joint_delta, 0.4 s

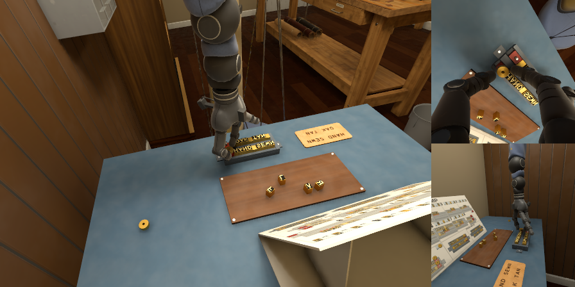R joints -2 109 -76 117 -10 -5 17, 167 -729 56, 1 5 -100, 19 98 6, 78, tips 0 -26 177, 15 25 178, -15 125 156. Torso joints 885. Base. Camera 353 -1179 528, -34 65 -68, 92 38 -10

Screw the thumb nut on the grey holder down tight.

R529494447424596715597499t500500500i500500500m500501499 B500500500
